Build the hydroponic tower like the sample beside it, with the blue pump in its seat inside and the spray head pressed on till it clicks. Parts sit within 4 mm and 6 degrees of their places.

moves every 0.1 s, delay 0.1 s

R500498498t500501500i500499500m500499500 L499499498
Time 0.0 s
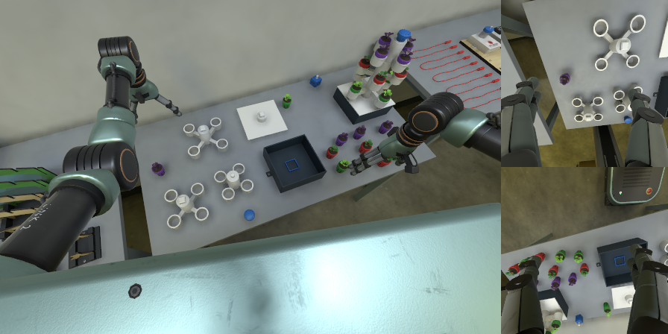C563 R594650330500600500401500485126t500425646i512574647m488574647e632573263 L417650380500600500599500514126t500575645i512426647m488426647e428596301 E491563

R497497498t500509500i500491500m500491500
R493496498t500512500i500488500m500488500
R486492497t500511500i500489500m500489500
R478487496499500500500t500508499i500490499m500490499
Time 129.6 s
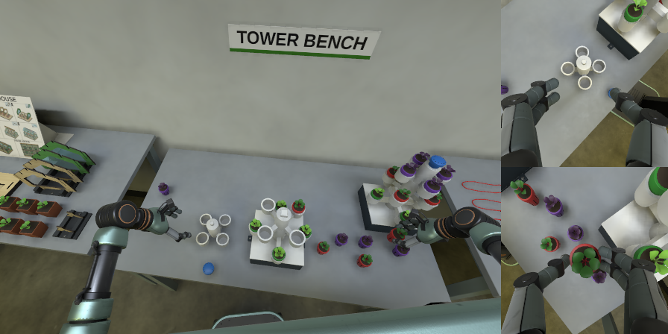C552 R631694327474594523565499576039t500472645i512528646m488528647e617601251 L439679331541587528557500418075t500547645i512455647m488454647e415632233 E495552

B509547570
B508541562
B507532549
R501500499 B505523535
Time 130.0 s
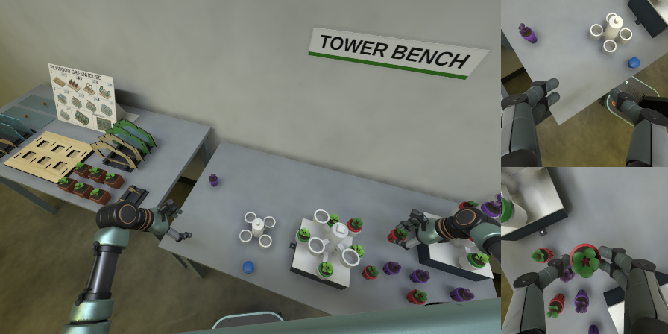C552 R632693326474594523565500576039t500472645i512528646m488528647e619601250 L439679331541587528557500418075t500547645i512455647m488454647e418632234 E495552

B503513521
hold
hold
hold
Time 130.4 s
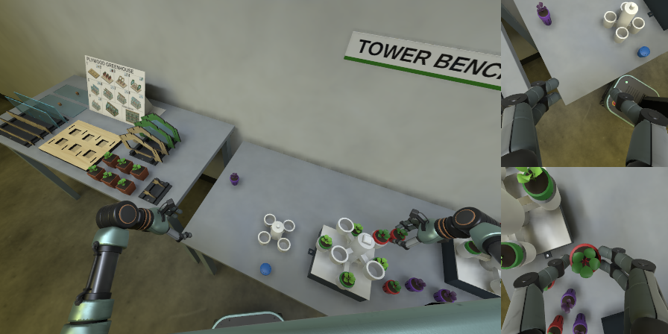C552 R632693326475594523565499576039t500472645i512528646m488528647e623601248 L440679331541587528557500418075t500547645i512455647m488454647e421632235 E495552

hold
hold
hold
hold
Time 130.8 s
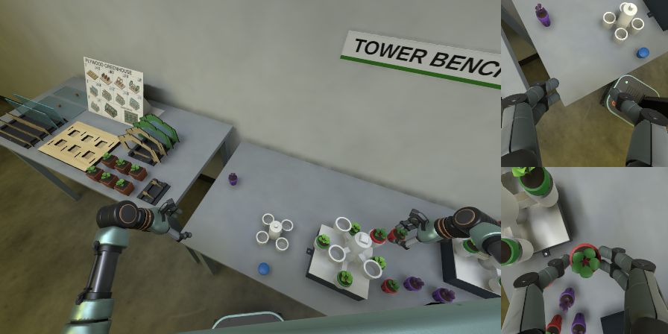C552 R631694327474594523565500576039t500472645i512528646m488528647e620601248 L439678332541587528557500418075t500547645i512455647m488454647e419632236 E495552

hold
hold
hold
R499492501
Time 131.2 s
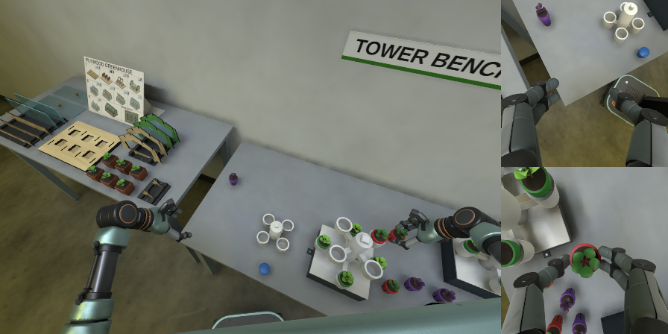C552 R632694327474594523565499576039t500472645i512528646m488528647e621601248 L439679332541587528557500418075t500547645i512455647m488454647e419632236 E495552

R497483505
R494474512499500499500
R489468519498499498500
R479464524497499498500
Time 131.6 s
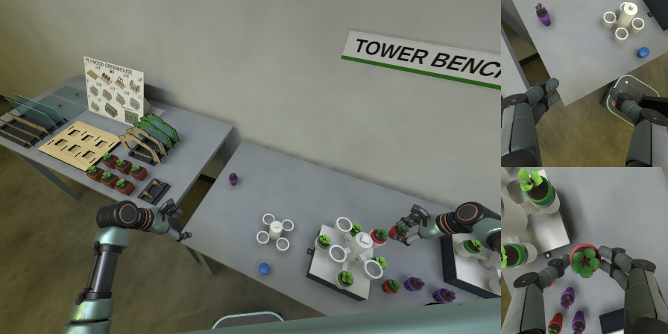C552 R631688329475594522565500576039t500472645i512528646m488528647e623598248 L439679332541587528557500418075t500547645i512455647m488454647e419632236 E495552

R469462526497499498500
R461463520497499498500
R455464513
R452467504499499499500
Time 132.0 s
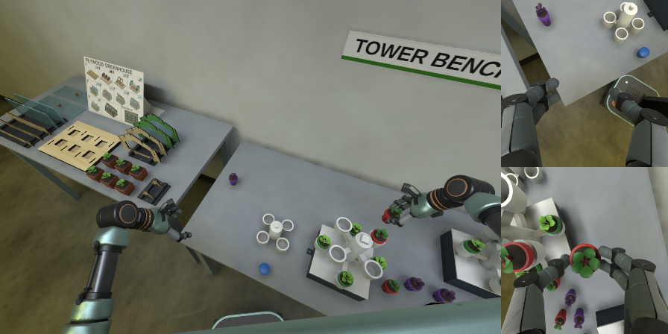C552 R620674339477596518564501577039t500472645i512528646m488528647e624596252 L439679332541587528557500418075t500547645i512455647m488454647e419632235 E495552

R451471496
R449475490501500501500
R448479485502500502500
R450488481503500503500
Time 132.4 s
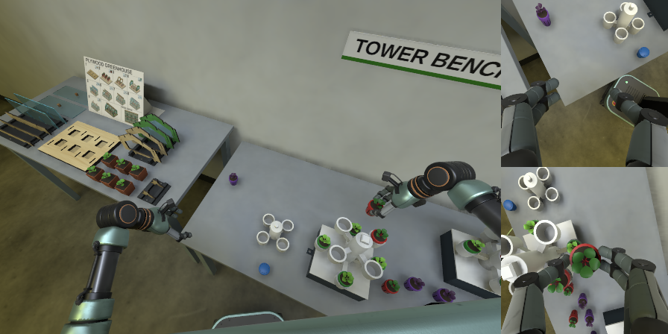C552 R600662339478596517564501577039t500472645i512528646m488528647e626594251 L439678332541587528557500418075t500547645i512455647m488454647e419632235 E495552

R454498479503500504500
R465509482502501503500
R478516488502501502500
R490515494501500501500
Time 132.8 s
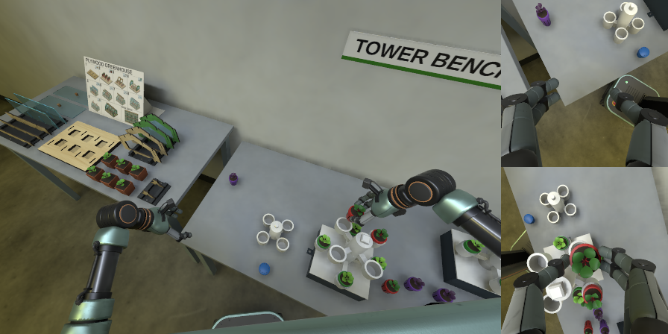C552 R581661332475594521564500577039t500472645i512528646m488528647e625595246 L439679332541587528557500418075t500547645i512455647m488454647e420632236 E495552

R497510497
hold
hold
R499499499i500494500m500493498
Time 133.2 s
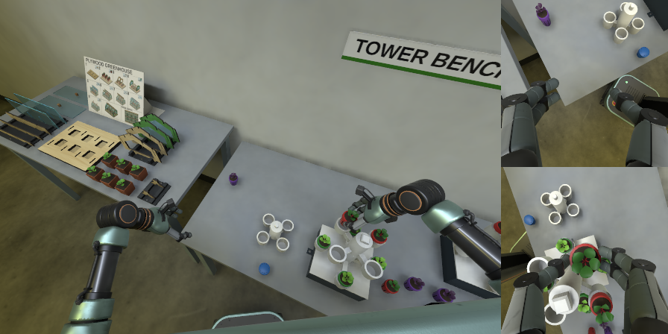C552 R579665331474594522564500577039t500472645i512528646m488528647e621601244 L439679332541587528557500418075t500547645i512455647m488454647e419632236 E495552

hold
hold
R500504499
R500509499
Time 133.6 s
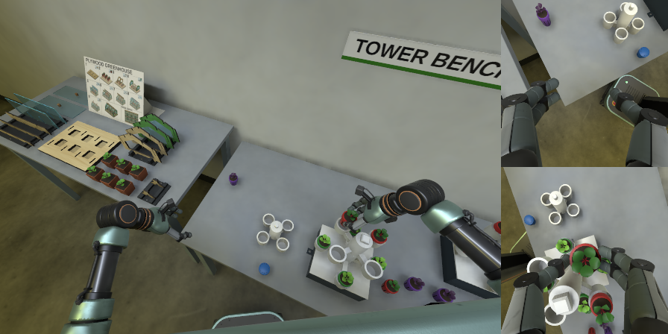C552 R579665331474594522564500577039t500472645i512528647m488527646e621601244 L439679332541587528557500418075t500547645i512455647m488454647e419632236 E495552

R499515499
R499517499
R499516499
R499512499
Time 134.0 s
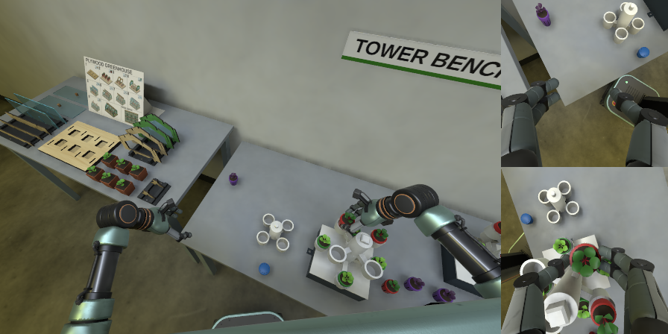C552 R579670331474594522564500577039t500472645i512528647m488527646e616607242 L439679332541587528557500418075t500547645i512455647m488454647e419632236 E495552

R500508499
hold
R500500499
hold
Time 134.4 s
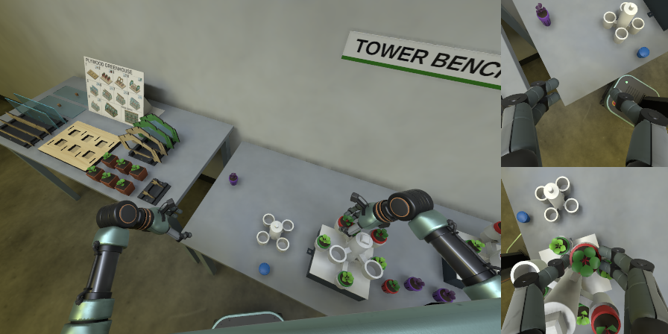C552 R579675331474594522564500577039t500472645i512528647m488527646e613610241 L439679332541587528557500418075t500547645i512455647m488454647e420632236 E495552

R499499499
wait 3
Rt500504499i500497499m500497499
R500497499t500499500i500499500m500499500
R500492499t500498500i500502500m500501500
R500485499t500497500i500503500m500503500
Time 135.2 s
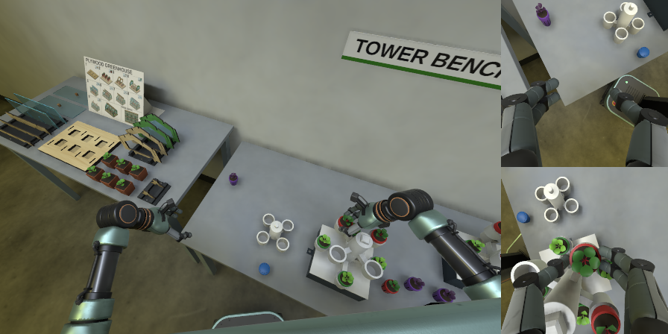C552 R579675331474594522564500577040t500471645i512528647m488528646e613610242 L439679332541587528557500418075t500547645i512455647m488454647e419632236 E495552

R500474499t500497500i500505500m500504500
R501463499t500493500i500508500m500508500
R502453498498499498500t500485500i500515499m500515500
R505447497496499497500
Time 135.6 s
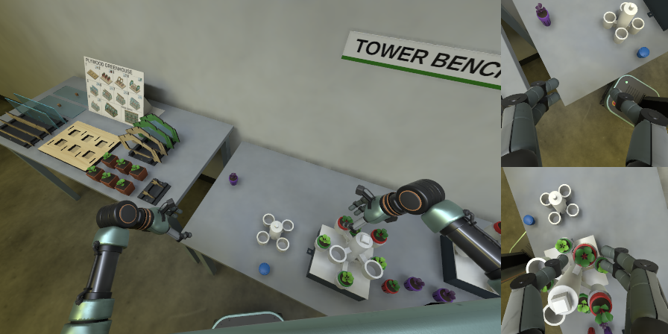C552 R579665331474594522564500577048t500467646i512532647m488532647e621601244 L439679332541587528557500418075t500547645i512455647m488454647e420632236 E495552

R509447497493498494500
R515453496489497491500i500504500
R522470495487496489500
R527488494486495488500
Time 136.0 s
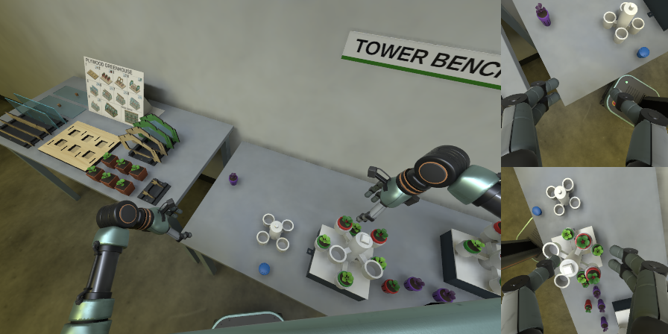C552 R584643330483598510562502579074t500454646i512545647m488544647e631581253 L439679332541587528557500418075t500547645i512455647m488454647e419632236 E495552

R532509492486495488500
R536525490487495489500
R537537487491495493500
R535541485495495496500
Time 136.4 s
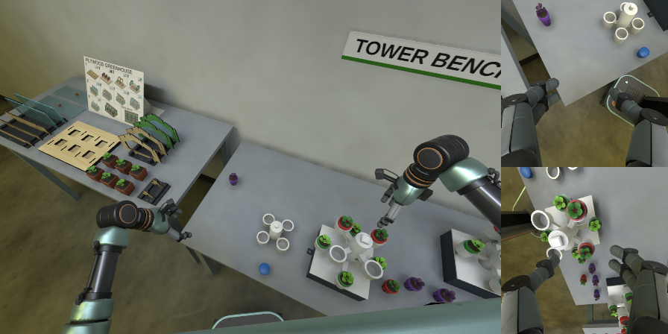C552 R596647327497600493557508581074t500454646i512545647m488545647e624595256 L439679332541587528557500418075t500547645i512455647m488454647e419632235 E495552

R533543483499496499500
R531544481501497502500
R529545478504498504500
R526544476506499506500
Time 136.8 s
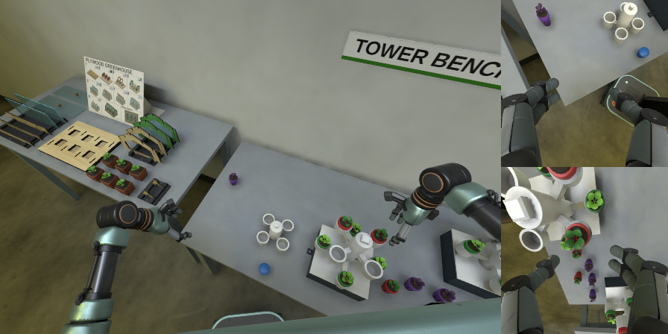C552 R610665321499599488553510584074t500454646i512545647m488545647e626593250 L439678332541587528557500418075t500547645i512455647m488454647e419632235 E495552

R524544474508499508500
R522543471510499509500
R520543467511499510500
R517540466511500510500
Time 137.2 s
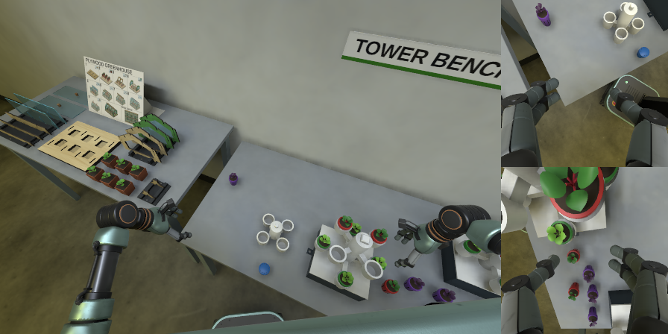C552 R621686309487599500550506587074t500454646i512545647m488545647e630585243 L439679332541587528557500418075t500547645i512455647m488454647e419632236 E495552

R514539464510500510500
R510536465509500509500
R506532470508500507500
R502525479505499505500
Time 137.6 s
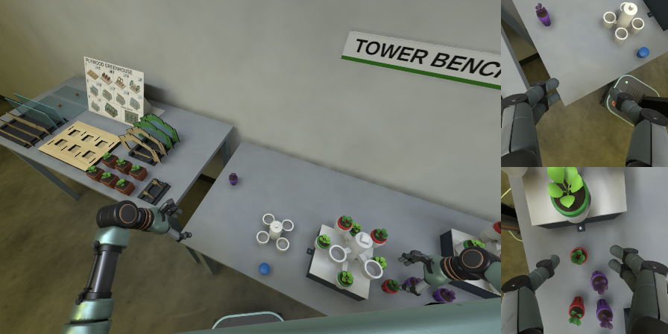C552 R626702295473595513550502587074t500454646i512545647m488545647e627589234 L439678332541587528557500418075t500547645i512455647m488454647e419632236 E495552

R499517487503499502500
R498508495
R499502498500500500500
hold
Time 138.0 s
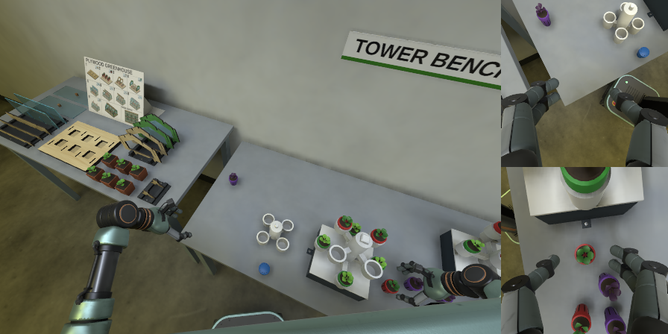C552 R627708291470594517549500587074t500454646i512545647m488545647e623596230 L439679332541587528557500418075t500547645i512455647m488454647e419632236 E495552

R499499499
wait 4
R499499500
hold
hold
hold
R500505499t500505500i500495500m500495500
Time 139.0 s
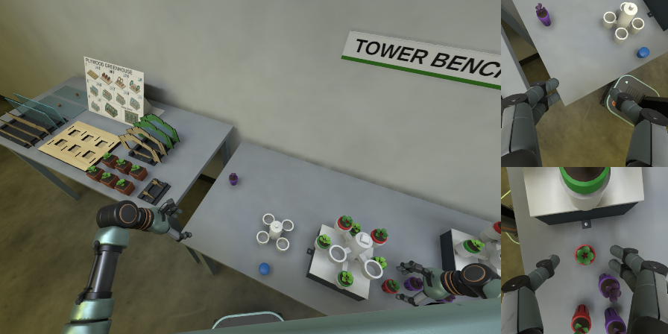C552 R627708291470594517549500587074t500454646i512545647m488545647e622596231 L439679332541587528557500418075t500547645i512455647m488454647e419632236 E495552

R500514499
R499522500501500499500t500505500m500495500
R499527500t500505500i500495500m500495500
R499525499t500505500i500495500m500495500
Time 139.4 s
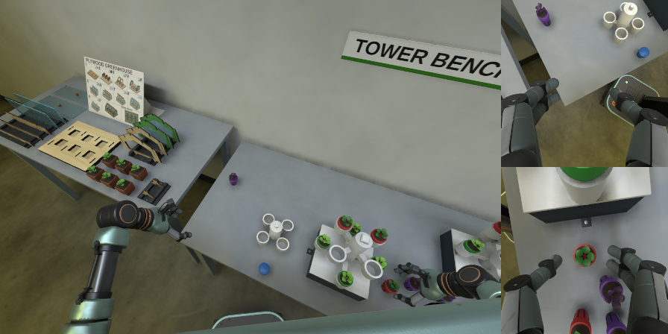C552 R627712291470594517549500587067t500458646i512542647m488541647e618602232 L439679332541587528557500418075t500547645i512455647m488454647e419632236 E495552

R499520499t500505500i500495500m500495500
R499512499t500505500i500495500m500495500
R499506499t500505500i500495500m500495500
Rt500505500i500495500m500495500
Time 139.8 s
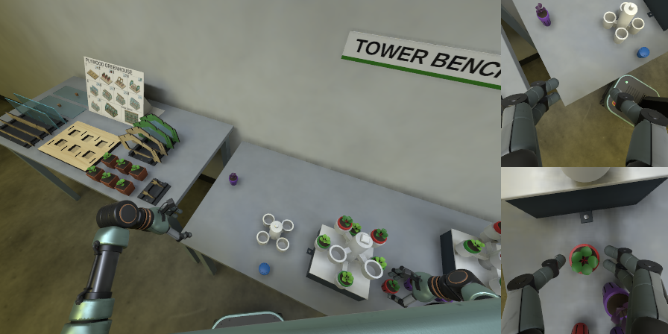C552 R626723291470594517549500587056t500464646i512536647m488535647e612610236 L439679332541587528557500418075t500547645i512455647m488454647e419632236 E495552

Rt500505500i500495500m500495500
Rt500505500i500495500m500495500
Rt500505500i500494500m500495500
Rt500505500i500494500m500495500
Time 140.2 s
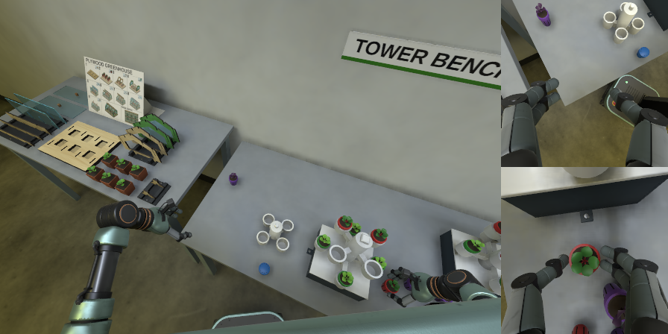C552 R626723291470594517549499587045t500469646i512531647m488530647e612611236 L439679332541587528557500418075t500547645i512455647m488454647e419632236 E495552

Rt500501500i500494500m500499500
Rt500503499i500498499m500498499
Rt500507498i500496499m500496499
R499498500t500511497i500495498m500493498
R500492500i500494498
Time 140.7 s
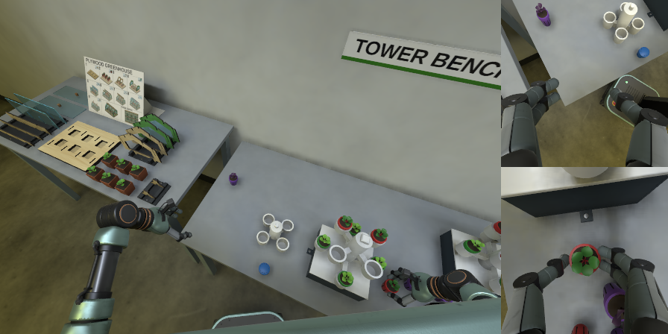C552 R627723291471594517549499587040t500471646i512528647m488528647e612611236 L439679332541587528557500418075t500547645i512455647m488454647e419632236 E495552

R500484499i500493498
R501472499501499502500m500493499
R501461499502497504500
R502450501503494509500
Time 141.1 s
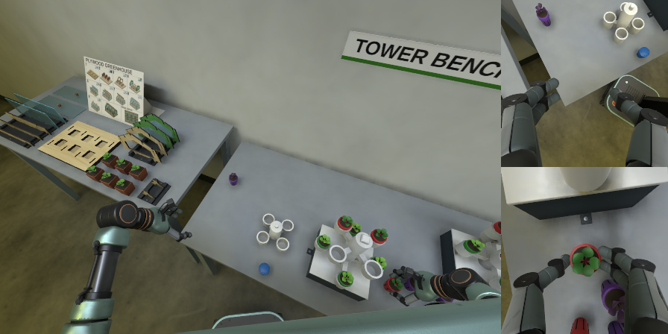C552 R627717291470594517548499587039t500472645i512528646m488528646e616606233 L439679332541587528557500418075t500547645i512455647m488454647e419632236 E495552

R502442503504490513500
R500439508505486517500
R497437512506482521500
R492438516506479523500
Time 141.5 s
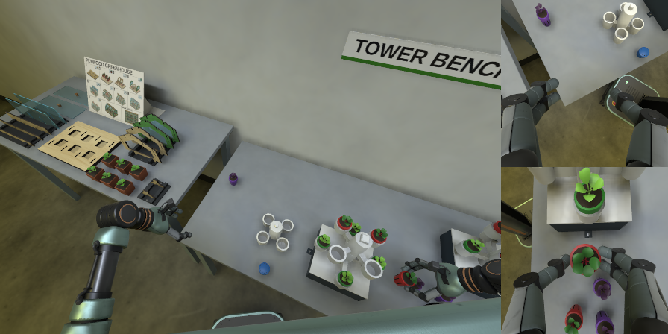C552 R627698292457588517539501592039t500472645i512528646m488528647e628587235 L439678332541587528557500418075t500547645i512455647m488454647e419632236 E495552

R487438519505477522500
R479441521504475519500
R473445522503474515500
R466449523502475509500
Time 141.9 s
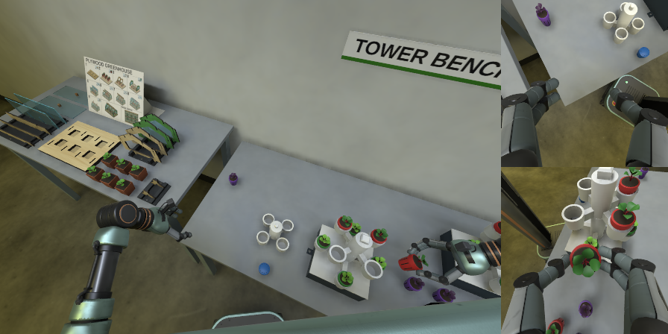C552 R623673299429570505510502600039t500472645i512528646m488528647e631583244 L439679332541587528557500418075t500547645i512455647m488454647e419632236 E495552

R460453522501476503500
R453458520502477496500
R448466517504479490500
R443475511507482485500
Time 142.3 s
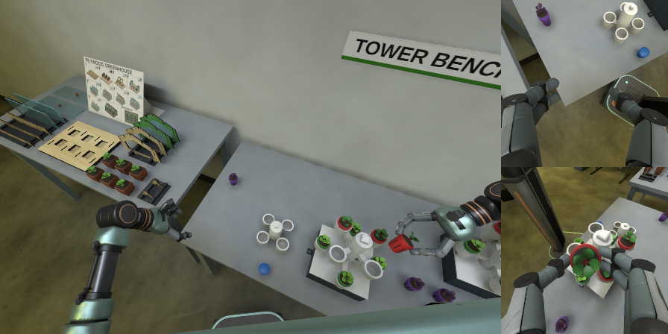C552 R606652309427565478470500595039t500472645i512528646m488528647e631581251 L439679332541587528557500418075t500547645i512455647m488454647e419632236 E495552

R441485505509485482500
R442499497510488480500
R446512492512490481500
R454523490511493483500
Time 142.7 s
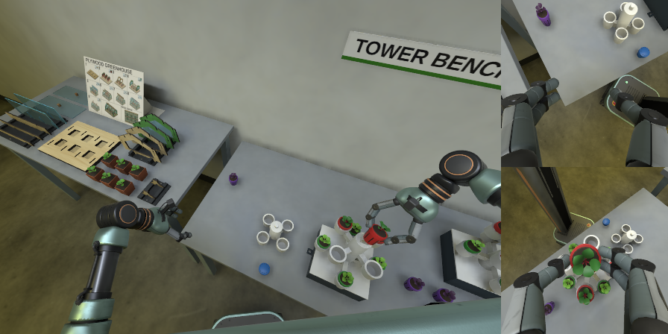C552 R584646311452583471449500586039t500472645i512528646m488528647e631582252 L439679332541587528557500418075t500547645i512455647m488454647e419632235 E495552

R467531490509496488500
R478534491506498492500
R489531493503499496500
R495524496501500498500
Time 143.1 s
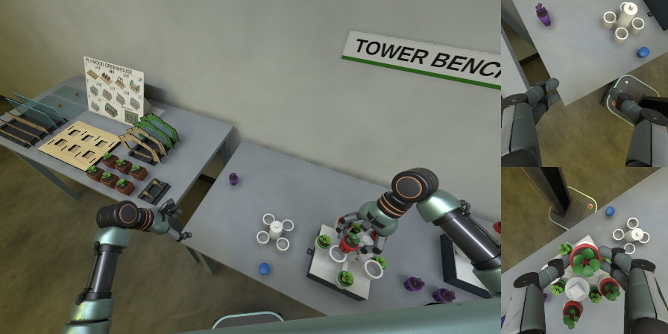C552 R569658308470593479443500582039t500472645i512528646m488528647e616607246 L439679332541587528557500418075t500547645i512455647m488454647e420632236 E495552

R499514498
R500506499
hold
hold
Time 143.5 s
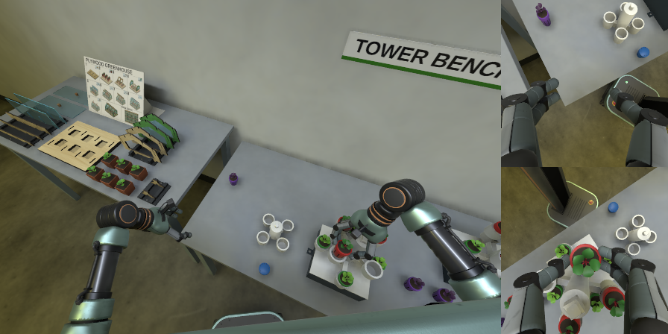C552 R568665307472594480443500582039t500472645i512528646m488528647e610613244 L439679332541587528557500418075t500547645i512455647m488454647e420632236 E495552

R500500498
R500504498
R499509498501500499500
R499515498
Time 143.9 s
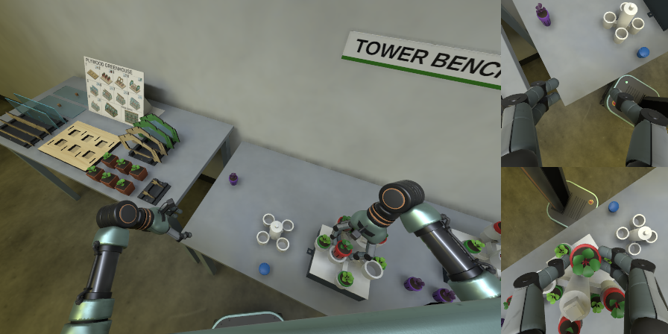C552 R568666307472594480443500582039t500472645i512528646m488528647e609614243 L439679332541587528557500418075t500547645i512455647m488454647e420632236 E495552

R499517498
R499517499
R500513499
R500508499
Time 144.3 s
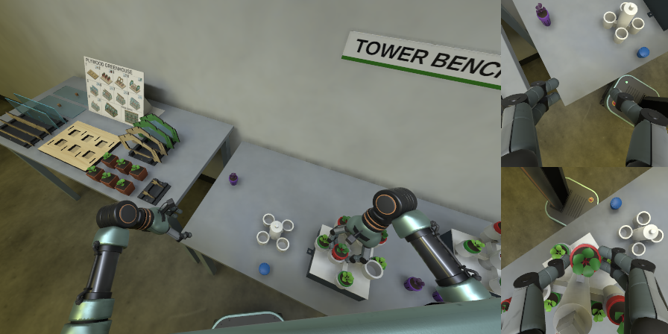C552 R568674307472594481443500582039t500472645i512528646m488528647e605617241 L439679332541587528557500418075t500547645i512455647m488454647e420632236 E495552

hold
R499501499
hold
hold
